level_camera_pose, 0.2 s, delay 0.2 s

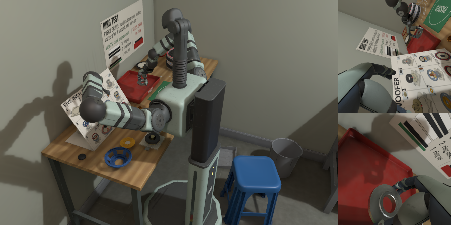R -167 986 1622, 0 100 -1, -58 1 81, 67, tips 13 0 105, 20 80 106, 6 79 105, -8 36 47. L -364 783 1210, -30 91 27, -17 23 -96, 81, tips 13 11 103, 20 -88 104, 6 -90 105, -8 -34 55. Base. Camera 1089, 0 61 79, 100 -1 0
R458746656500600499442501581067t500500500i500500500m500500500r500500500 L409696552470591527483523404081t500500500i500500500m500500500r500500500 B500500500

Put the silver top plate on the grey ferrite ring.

R459745654500600499442500581052t501521500i499490501m500488499r500499501 L410695550470591528483524404081m500499500 B419544485
